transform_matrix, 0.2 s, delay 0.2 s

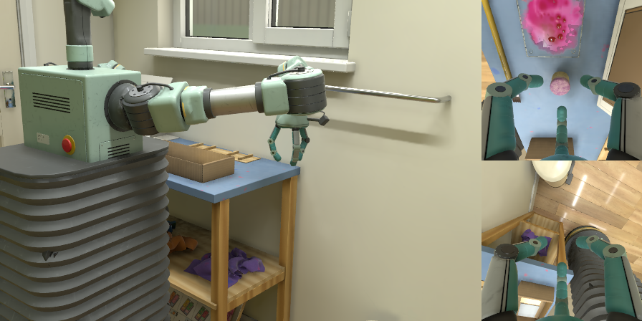R 423 -391 125, -1 0 -100, -97 26 1, 52, tips 0 -35 147, 30 17 147, -29 17 147. L 546 486 58, -1 0 -100, 91 42 -1, 65, tips 0 41 143, 35 -20 143, -35 -20 143. Base. Camera -788 -1073 483, 79 56 -26, 58 -81 2
right matrix: -0.257 -0.966 -0.006 0.423 -0.966 0.257 -0.003 -0.391 0.004 0.005 -1.000 0.125; gripper: 0.052; thumb: 0.000 -0.035 0.147; index: 0.030 0.017 0.147; middle: -0.029 0.017 0.147
left matrix: -0.417 0.909 -0.005 0.546 0.909 0.417 -0.004 0.486 -0.001 -0.006 -1.000 0.058; gripper: 0.065; thumb: 0.000 0.041 0.143; index: 0.035 -0.020 0.143; middle: -0.035 -0.020 0.143
base: 0.000 0.000 0.000

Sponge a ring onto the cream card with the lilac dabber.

right matrix: -0.257 -0.966 -0.006 0.423 -0.966 0.257 -0.002 -0.391 0.004 0.006 -1.000 0.125; index: 0.029 0.017 0.147
left matrix: -0.418 0.908 -0.002 0.545 0.908 0.418 -0.003 0.486 -0.002 -0.003 -1.000 0.047; gripper: 0.061; thumb: 0.000 0.039 0.140; index: 0.032 -0.018 0.138; middle: -0.031 -0.018 0.138
